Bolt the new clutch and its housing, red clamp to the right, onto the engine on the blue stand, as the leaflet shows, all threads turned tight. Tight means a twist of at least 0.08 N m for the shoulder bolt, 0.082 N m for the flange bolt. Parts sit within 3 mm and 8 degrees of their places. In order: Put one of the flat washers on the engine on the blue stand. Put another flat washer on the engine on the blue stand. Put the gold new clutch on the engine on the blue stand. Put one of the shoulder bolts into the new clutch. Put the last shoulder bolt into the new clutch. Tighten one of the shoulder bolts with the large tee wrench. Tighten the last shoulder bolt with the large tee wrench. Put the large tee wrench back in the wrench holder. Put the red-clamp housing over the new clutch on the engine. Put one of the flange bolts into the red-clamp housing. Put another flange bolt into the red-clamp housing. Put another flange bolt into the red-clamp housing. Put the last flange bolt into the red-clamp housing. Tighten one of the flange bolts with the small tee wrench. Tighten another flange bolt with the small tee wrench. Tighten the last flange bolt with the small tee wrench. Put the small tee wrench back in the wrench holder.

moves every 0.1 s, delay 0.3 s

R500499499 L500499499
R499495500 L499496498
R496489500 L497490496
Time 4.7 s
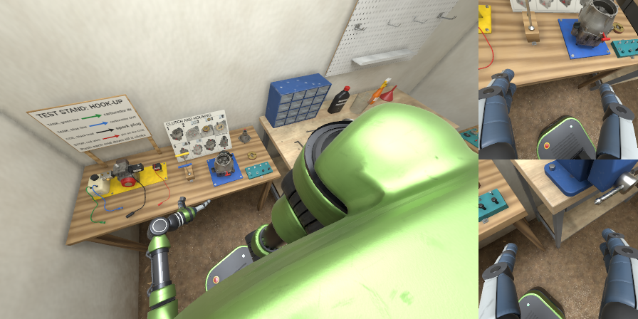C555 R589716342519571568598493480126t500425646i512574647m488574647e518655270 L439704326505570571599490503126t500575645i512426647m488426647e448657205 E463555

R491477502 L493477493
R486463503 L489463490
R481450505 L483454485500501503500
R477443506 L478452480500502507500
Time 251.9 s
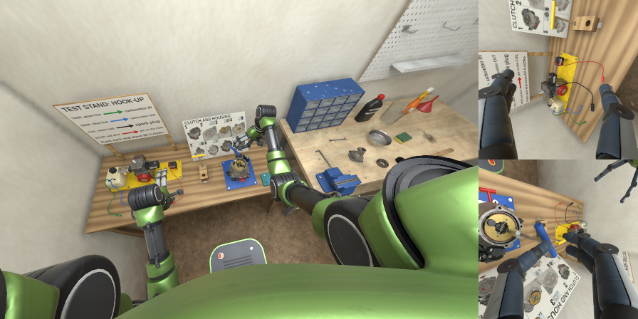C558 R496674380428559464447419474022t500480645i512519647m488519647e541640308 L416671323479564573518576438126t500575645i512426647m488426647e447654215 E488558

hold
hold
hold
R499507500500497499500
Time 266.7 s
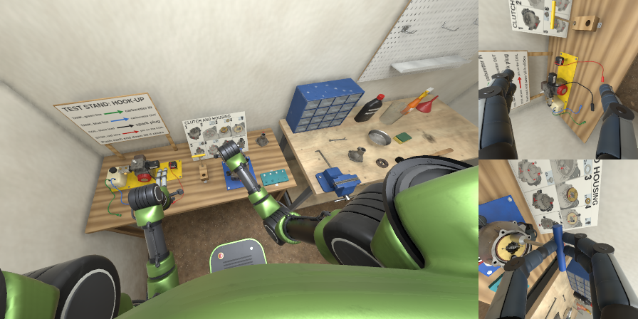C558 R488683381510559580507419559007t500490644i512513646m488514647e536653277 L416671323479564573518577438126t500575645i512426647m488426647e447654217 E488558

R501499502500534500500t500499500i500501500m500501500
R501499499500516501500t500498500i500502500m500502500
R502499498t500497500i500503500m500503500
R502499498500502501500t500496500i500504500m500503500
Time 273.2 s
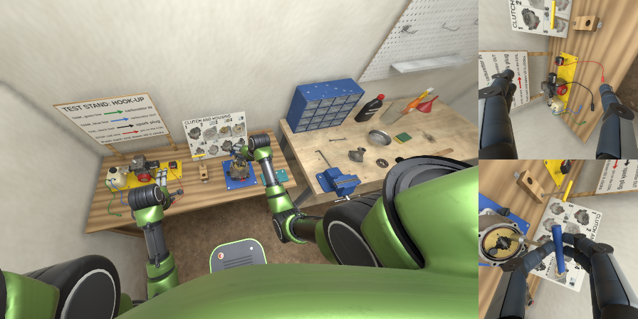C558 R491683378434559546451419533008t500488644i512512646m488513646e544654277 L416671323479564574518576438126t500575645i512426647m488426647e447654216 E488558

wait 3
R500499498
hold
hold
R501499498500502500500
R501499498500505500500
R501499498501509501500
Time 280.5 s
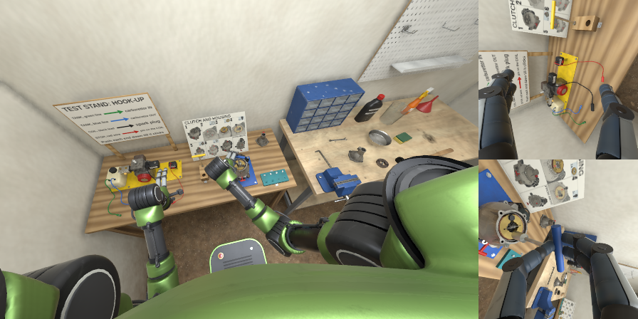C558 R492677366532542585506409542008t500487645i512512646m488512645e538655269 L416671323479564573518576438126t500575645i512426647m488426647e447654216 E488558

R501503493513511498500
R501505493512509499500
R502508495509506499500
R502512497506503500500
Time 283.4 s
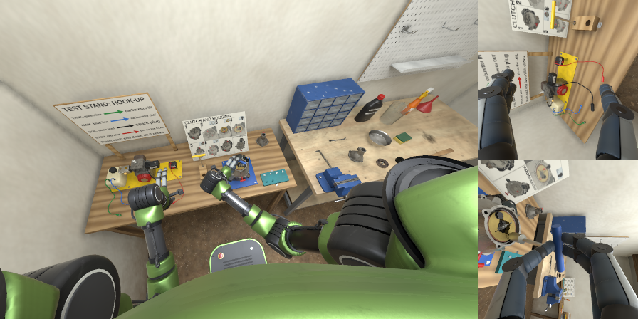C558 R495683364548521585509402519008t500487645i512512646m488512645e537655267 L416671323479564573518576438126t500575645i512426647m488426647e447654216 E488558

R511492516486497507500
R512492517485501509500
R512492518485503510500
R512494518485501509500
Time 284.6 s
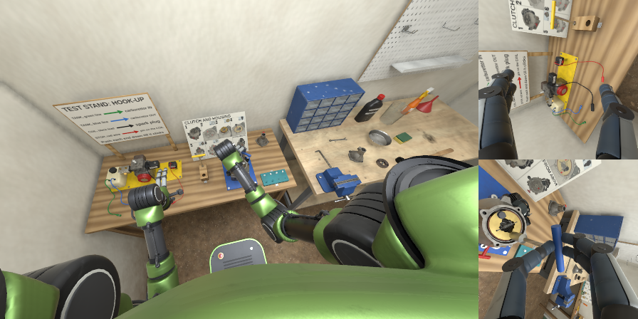C558 R501681376542559569529419551008t500487645i512512646m488512645e534652278 L416671323479564573518576438126t500575645i512426647m488426647e447654216 E488558

hold
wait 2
R500500500500510500500
R500501502500520500500
R499501504500531500500
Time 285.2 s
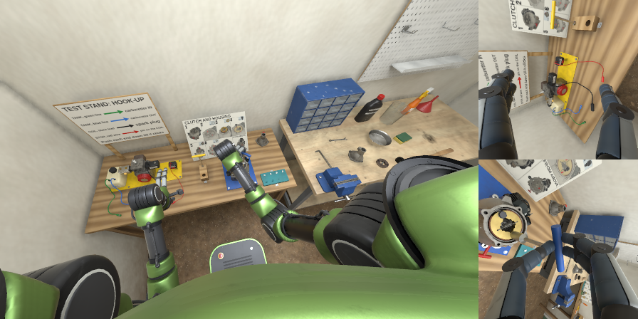C558 R501681376542559569529419551008t500487645i512512646m488512645e534652279 L416671323479564573518576438126t500575645i512426647m488426647e447654216 E488558

R500501506499538500500i500479489
R501501508499548501500
R503501508500556501500
R505500508500563501500
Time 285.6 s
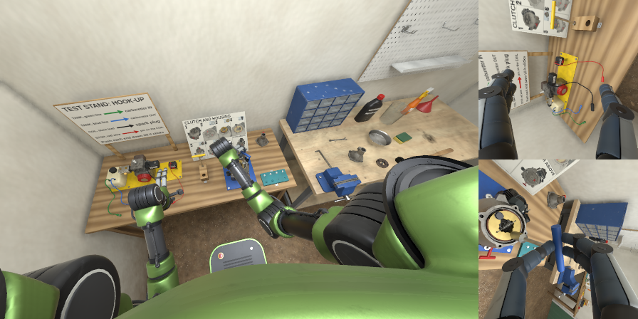C558 R501681376554559560538419544008t500487645i512512646m488512645e530650284 L416671323479564574518577438126t500575645i512426647m488426647e447654216 E488558

R507500507500567500500
R509500506500568500500
R510500504500565500500t500518492i500484492m500484493
R508499502500549501500t500506498i500494498m500494498
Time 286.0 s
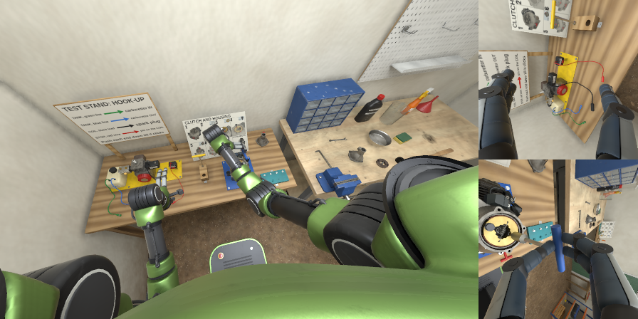C558 R503682378579559517557419514008t500487645i512512646m488512645e519640301 L416671323479564573518576438126t500575645i512426647m488426647e447654216 E488558

R506499500500530501500t500499500i500501500m500501500
R503499498t500498500i500502500m500502500
Rt500497500i500503500m500503500
R500499498501501500500t500497500i500503500
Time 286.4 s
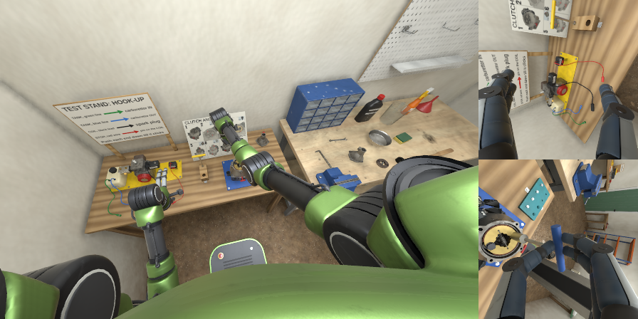C558 R505682379570559459552419472009t500487645i512512646m488513645e516623321 L416671323479564573518576438126t500575645i512426647m488426647e447654215 E488558

R500498499t500497500
R498495501
R495490503500498500500i500502500m500501500
R494482503500492500500t500498500m500502500
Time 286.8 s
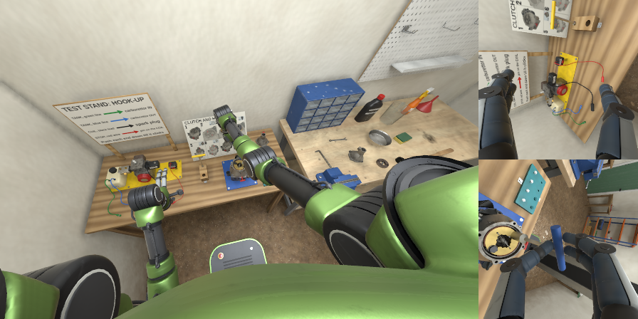C558 R505682378564559451549419466015t500484645i512515646m488516646e516621323 L416671323479564574518577438126t500575645i512426647m488426647e447654215 E488558

R493477501500484500500i500502500
R492479496501469500500
R491484492501455500500m500501501
R492491487501442499500
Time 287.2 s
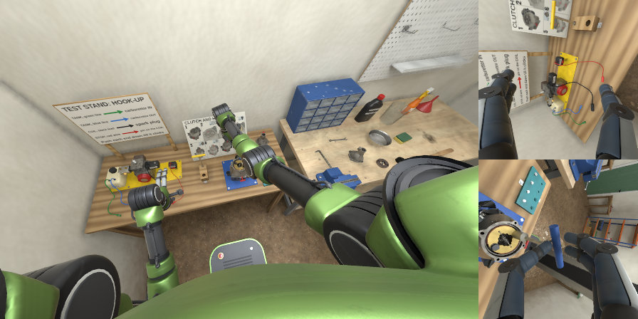C558 R504679379566559453549419467019t500482645i512518646m488517646e515619323 L416671323479564573518576438126t500575645i512426647m488426647e447654215 E488558

R493495485500435499500
R496498483500431499500
R499500483500430499500
R503500483501430499500
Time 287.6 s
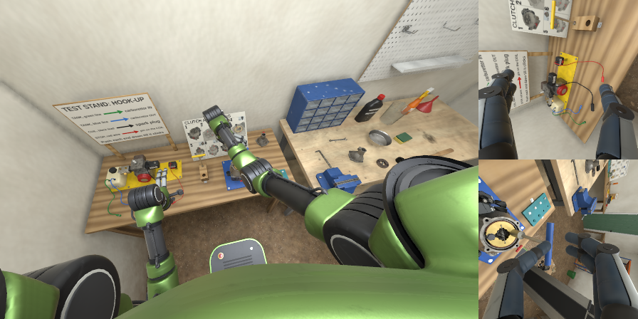C558 R501673379579560488559420491022t500480645i512519646m488519647e515630311 L416671323479564573518576438126t500575645i512426647m488426647e447654215 E488558

R506500484501430499500
R509500485501429499500
R511500486501429499500
R513499488501430499500
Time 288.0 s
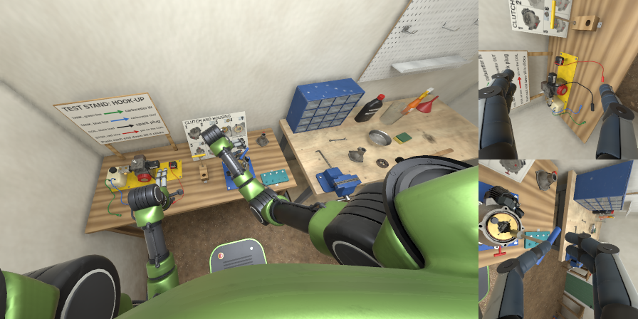C558 R500673376563560549547420536022t500480645i512519646m488519647e525647289 L416671323479564574518576438126t500575645i512426647m488426647e447654216 E488558

R513499491501430500500
R514499494500431500500
R514499497501433500500
R512499499501442500500
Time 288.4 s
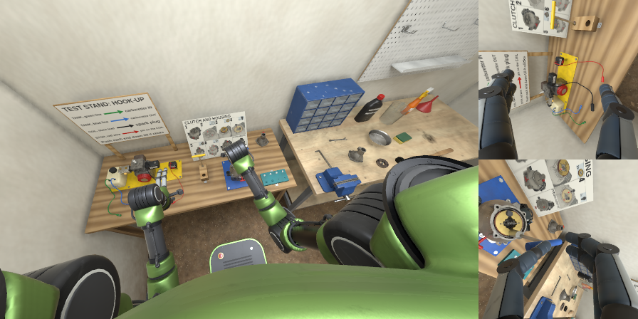C558 R501673372506559580505419559022t500480645i512519646m488519647e542655269 L416671323479564574518577438126t500575645i512426647m488426647e447654216 E488558

R510499499501454500500
R506499499501471500500
hold
R501499498
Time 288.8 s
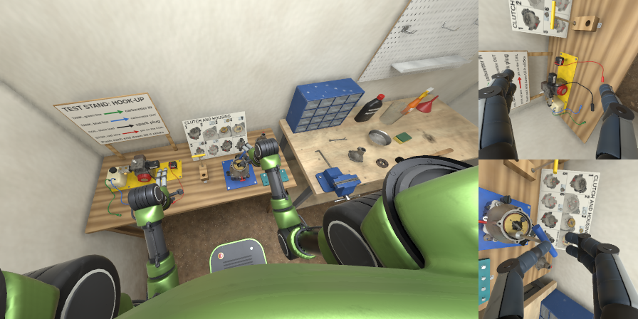C558 R504673371448559562463419546022t500480645i512519646m488519647e547656266 L416671323479564574518576438126t500575645i512426647m488426647e447654216 E488558

hold
hold
hold
hold
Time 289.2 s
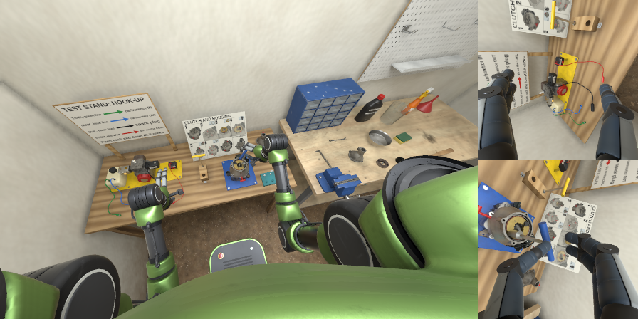C558 R506673370434558547453419534022t500480645i512519646m488519647e547655269 L416671323479564573518576438126t500575645i512426647m488426647e447654216 E488558

hold
R500500500
hold
hold
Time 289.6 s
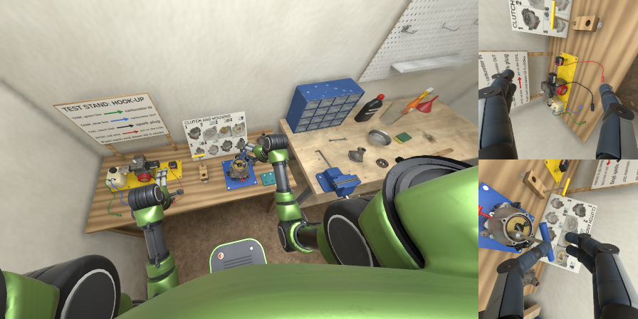C558 R506673371434558547453419534022t500480645i512519646m488519647e547655270 L416671323479564573518576438126t500575645i512426647m488426647e447654216 E488558

hold
R500506499500497500500
R500513500500494500500
R498519501500493500500
R496520502500494500500t500503501i500497501m500495500
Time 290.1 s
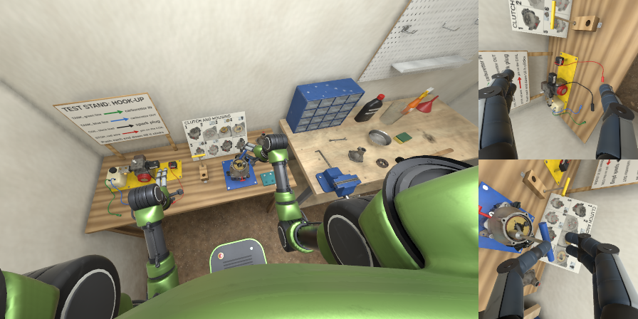C558 R506673371434558548453419534022t500480645i512519646m488519647e547655270 L416671323479564574518576438126t500575645i512426647m488426647e447654216 E488558

R495516502t500504501i500496501
R494511502500498499500t500504500i500495500m500494500
R496506501t500506500i500494500m500494500
Rt500506500i500494500m500494500
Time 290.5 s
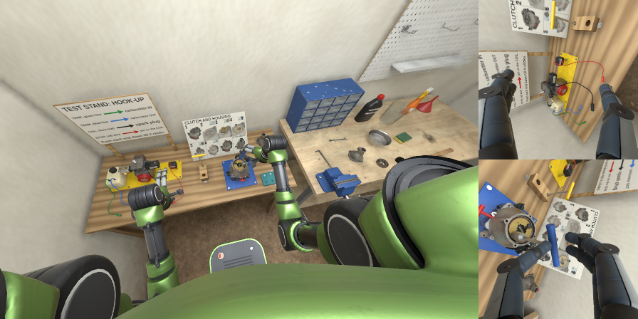C558 R505678371431559543450419531021t500481645i512518646m488518647e547655271 L416671323479564573518576438126t500575645i512426647m488426647e447654216 E488558

Rt500501500i500494500m500499500
R500500499500503500500t500509496i500491496m500490496
R498500499500514500500t500519489i500483491m500482491
R495501499500529500500t500527484i500478488m500476488
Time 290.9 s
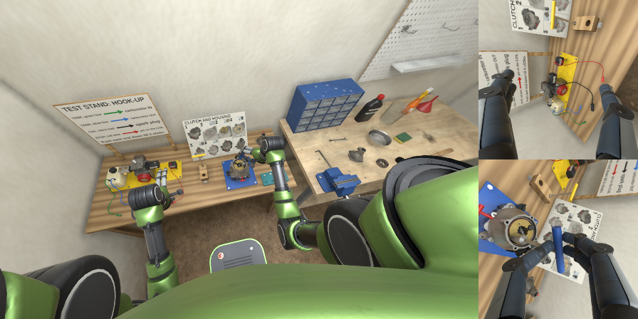C558 R503681372431559541449419530011t500486646i512514648m488514648e547655272 L416671323479564574518576438126t500575645i512426647m488426647e447654216 E488558

R492500500500545500500
R491500500500557500500
R491500502500564500500
R492500504501566500500t500525487
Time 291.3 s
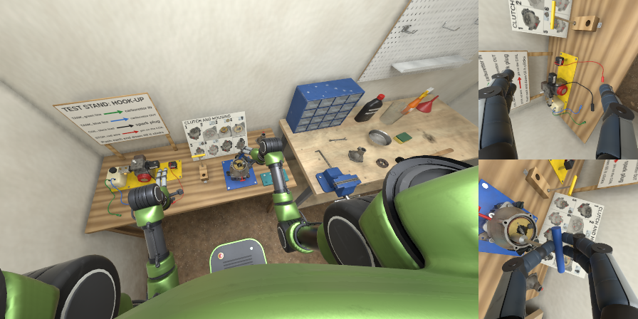C558 R502682372441559554456420540008t500488644i512512646m488512647e547655266 L416671323479564573518576438126t500575645i512426647m488426647e447654216 E488558

R494500506501568500500
R495500508501569501500
R497500508500571501500
R498500509500571501500
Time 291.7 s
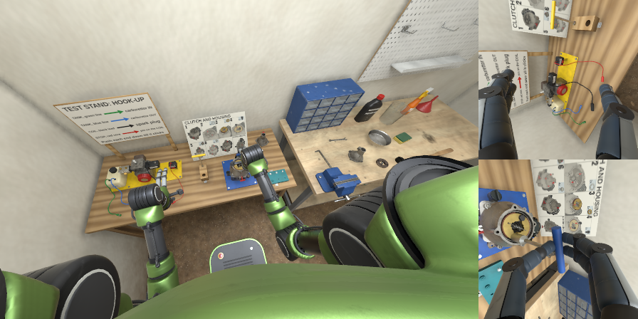C558 R501682375492559580493419559007t500488644i512512646m488512647e543655269 L416671323479564574518577438126t500575645i512426647m488426647e447654217 E488558

R501499508500571500500
R503499508500571500500
R505499507500571500500
R507499507500570501500
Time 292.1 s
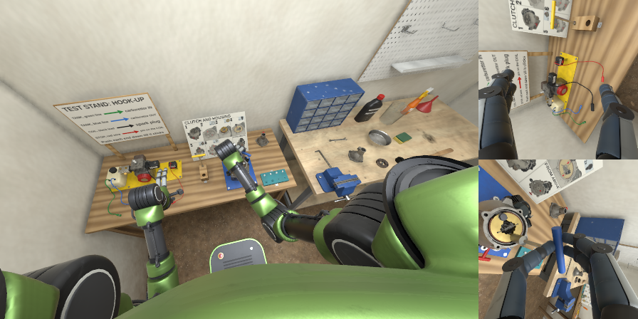C558 R501682377547559566534419548007t500488644i512512646m488512647e532651282 L416671323479564573518576438126t500575645i512426647m488426647e447654216 E488558

R509499505501570501500
R510499504501568501500t500521489i500481491m500480490
R509499501501555500500t500509496i500492497m500491497
R506499500500536501500t500499500i500501500m500501500
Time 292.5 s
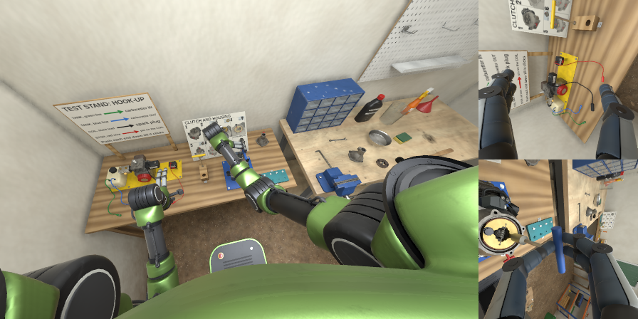C558 R503682379581558509558419507007t500488644i512512646m488512647e518637304 L416671323479564573518576438126t500575645i512426647m488426647e447654216 E488558

R504499498500518501500t500498500i500502500m500502500
Rt500497500i500503500m500503500
Rt500497500i500504500m500503500
Rt500495500i500505500m500505499
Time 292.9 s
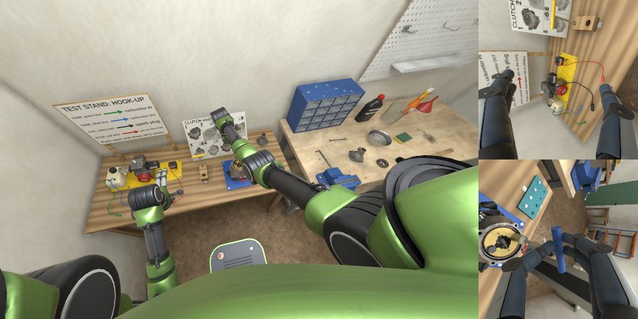C558 R505682379569558457550419470010t500486644i512513647m488513647e516622321 L416671323479564573518576438126t500575645i512426647m488426647e447654215 E488558

R498496501m500503500
R496492503t500498501m500502500
R493484503500495500500
R492477501501488500500
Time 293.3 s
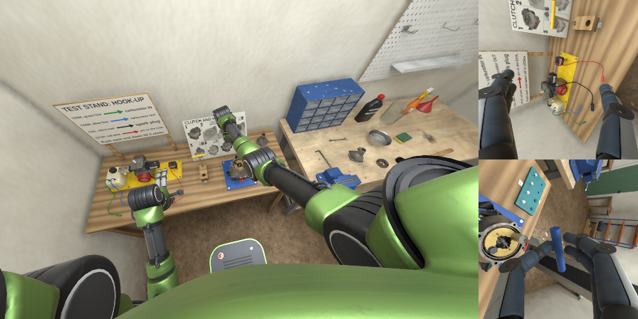C558 R506682378566559453548419466018t500482645i512517647m488517647e516621322 L416671323479564574518577438126t500575645i512426647m488426647e447654215 E488558

R491477498501473500500
R491482494500459500500
R491489489500445500500
R492494486500437499500
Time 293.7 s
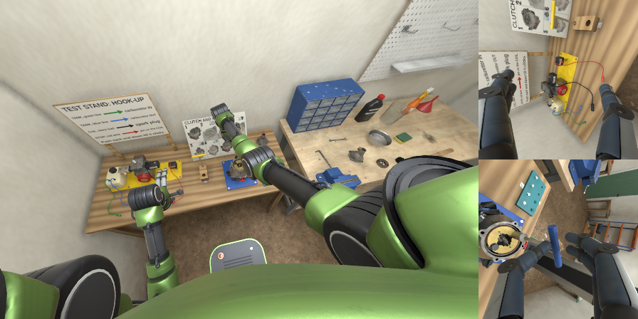C558 R503677380569559459551419470022t500480646i512519647m488519647e514622320 L416671323479564573518576438126t500575645i512426647m488426647e447654215 E488558

R495498484500432499500
R498499483500430499500
R502500483500429499500
R504500483500429499500
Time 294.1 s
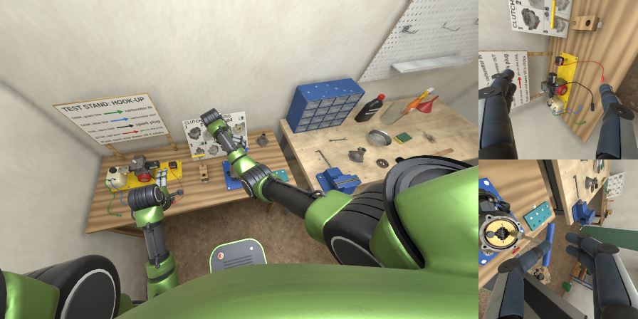C558 R500673378580560508559420506022t500480646i512519647m488519647e517638302 L416671323479564574518576438126t500575645i512426647m488426647e448654215 E488558

R507500484500429499500
R510500486500430499500
R512499488501431500500
R513499490501432500500
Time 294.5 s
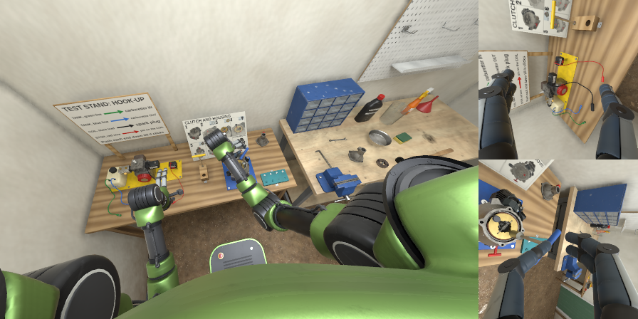C558 R500673375554560559541420544022t500480646i512519647m488519647e528649285 L416671323479564574518576438126t500575645i512426647m488426647e447654216 E488558

R514499493501432500500
R514499496501432500500
R513499498501439500500
R511499499501450500500
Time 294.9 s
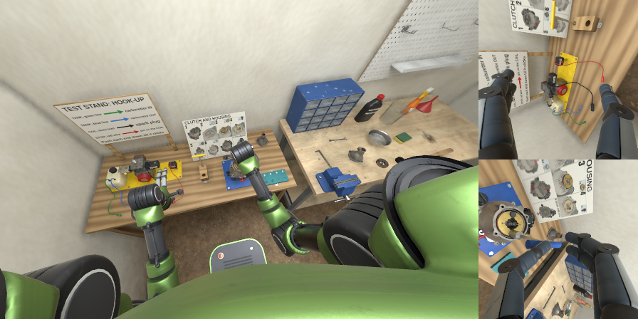C558 R501673372494560580496420559022t500480646i512519647m488519647e544655267 L416671323479564574518577438126t500575645i512426647m488426647e447654216 E488558

R508499499501466500500
hold
R501499498500493499500
hold
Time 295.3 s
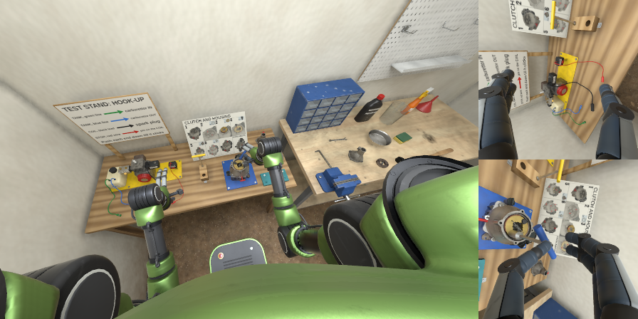C558 R505673371442559557458419542022t500480646i512519647m488519647e547655268 L416671323479564574518576438126t500575645i512426647m488426647e447654216 E488558

R500499498
R500499499500500500500
R500501500500499500500
R500508501500496500500
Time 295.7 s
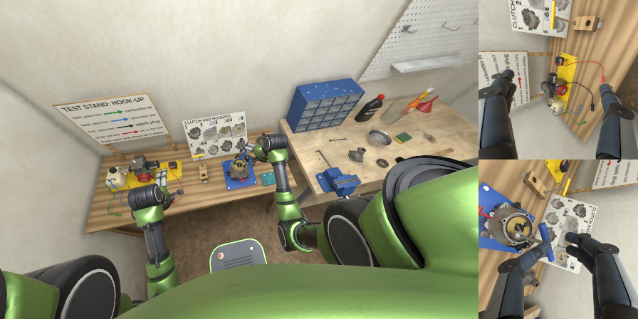C558 R505673370434559547452419534022t500480646i512519647m488519647e547655270 L416671323479564573518576438126t500575645i512426647m488426647e447654216 E488558

R500514501500494500500
R499519502501493500500
R498519502501493500500t500505500i500495500m500494500
R496516503
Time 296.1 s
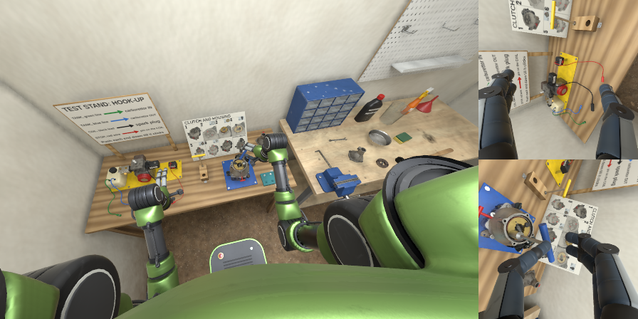C558 R505674371434559546451419534022t500480646i512519647m488519647e547655271 L416671323479564573518576438126t500575645i512426647m488426647e447654216 E488558

R495511502t500505500i500495500m500494500
R496506501t500505500i500495500m500494500
Rt500505500i500495500m500497500
Rt500505498i500495499m500494498
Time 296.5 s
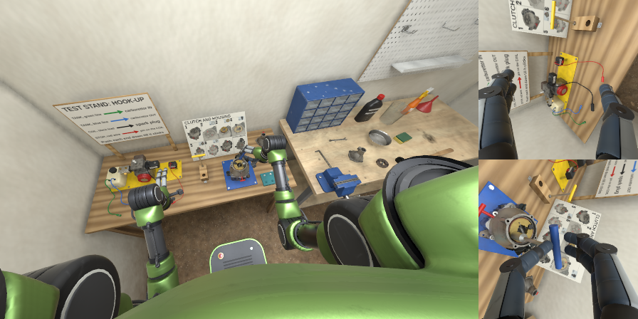C558 R504680372430559541449419529015t500484646i512516647m488515647e547655272 L416671323479564573518576438126t500575645i512426647m488426647e447654216 E488558

R499501499499504500500t500515492i500487494m500485493
R497501499499516500500t500524486i500479490m500478489
R495501499500531500500t500525485i500478489m500476488
R493501499500547500500
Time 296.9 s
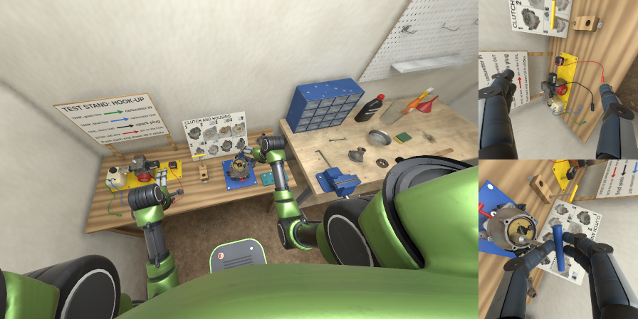C558 R503681372430559541449419529010t500487646i512514647m488514648e547655272 L416671323479564574518576438126t500575645i512426647m488426647e447654216 E488558

R492501499500558500500
R491501501500565500500t500523487
R492501503500568500500
R493501506500569501500
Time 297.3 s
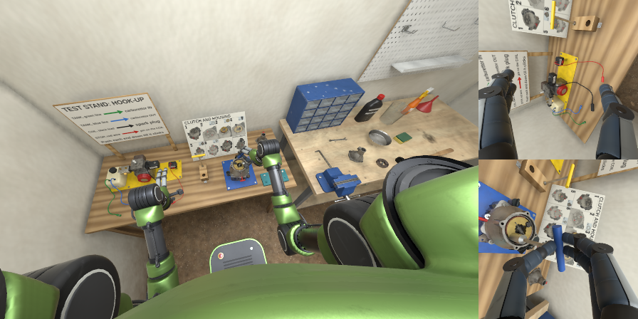C558 R502682373444559559459419542007t500489644i512513646m488513647e547655267 L416671323479564573518576438126t500575645i512426647m488426647e447654216 E488558

R495501507500570501500
R496501508500571501500
R498501508499571500500
R500500508499572500500
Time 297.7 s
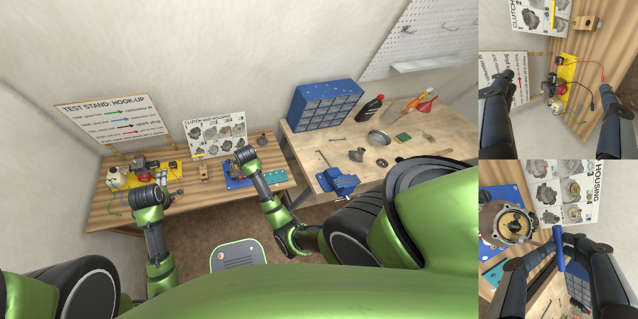C558 R501682376501559581500419559007t500489644i512513646m488513647e543655269 L416671323479564574518577438126t500575645i512426647m488426647e447654217 E488558

R503500507499572500500
R505500507500572501500
R507500506500571501500
R509500505500571501500
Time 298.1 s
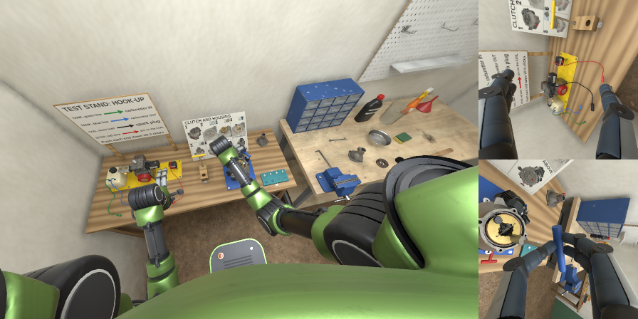C558 R502682378560559555543419540007t500489644i512513646m488513647e527649287 L416671323479564573518576438126t500575645i512426647m488426647e447654216 E488558

R510500503500569501500t500519491i500483492m500480491
R509500501500554501500t500507497i500493497m500492497
R506499500500536501500t500499500i500501500m500501500
R503499499501518501500t500498500i500502500m500502500
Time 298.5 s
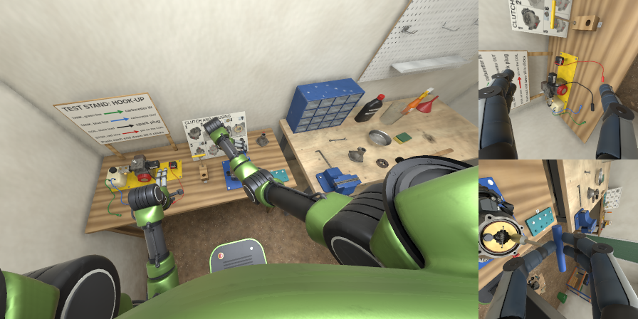C558 R504682379581559493558419495007t500489644i512513646m488513647e516633310 L416671323479564573518576438126t500575645i512426647m488426647e447654216 E488558

Rt500497500i500503500m500503500
Rt500496500i500503500m500503500
Rt500495500i500504500m500504499
R499496500t500495500m500502499
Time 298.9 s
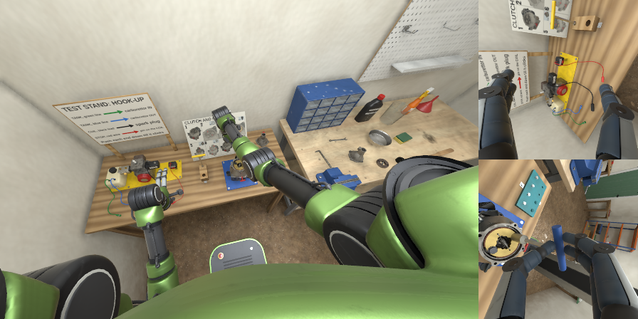C558 R505682379567559454549419467011t500487645i512515647m488516647e516621322 L416671323479564573518576438126t500575645i512426647m488426647e447654215 E488558

R496492503500499500500t500497501
R494484503500494500500
R493477502500487500500
R491477498500472500500
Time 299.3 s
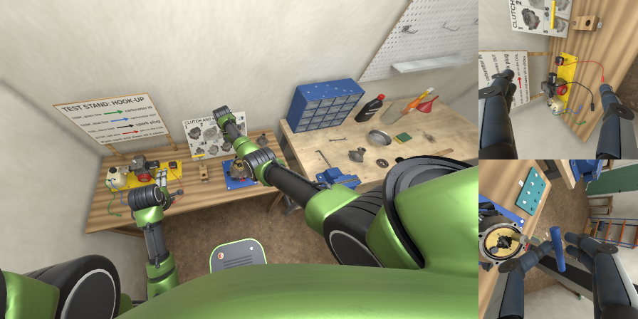C558 R505681379566559453548419466021t500481645i512519647m488519646e516621323 L416671323479564574518576438126t500575645i512426647m488426647e447654215 E488558

R490482493500458500500
R491490488500445500500
R492495486500436499500
R495498484500431499500
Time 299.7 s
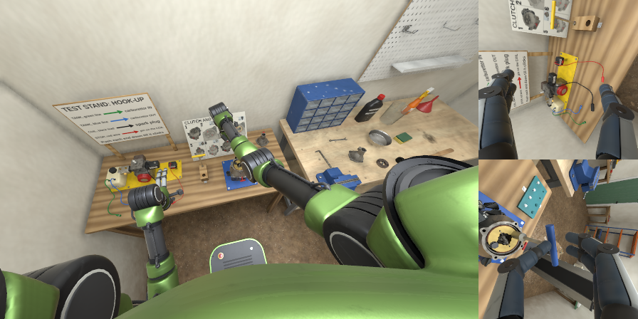C558 R503676380571559463553420473022t500480645i512519647m488519646e514622320 L416671323479564573518576438126t500575645i512426647m488426647e447654215 E488558

R498499483500430499500
R502499483500429499500
R505500483500429499500
R508500485501429499500
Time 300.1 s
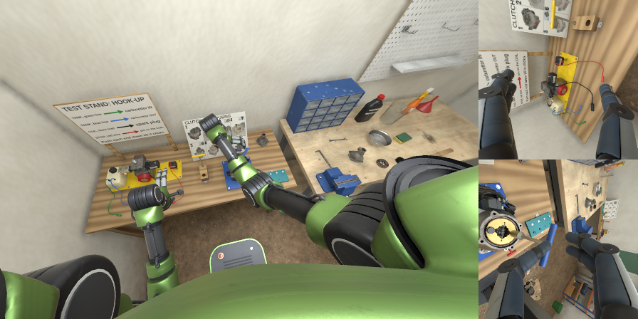C558 R500673378578560517558420512022t500480645i512519647m488519646e518639301 L416671323479564574518576438126t500575645i512426647m488426647e448654215 E488558

R510500486501430499500
R512499488501431500500
R513499490501431500500
R514499493501432500500
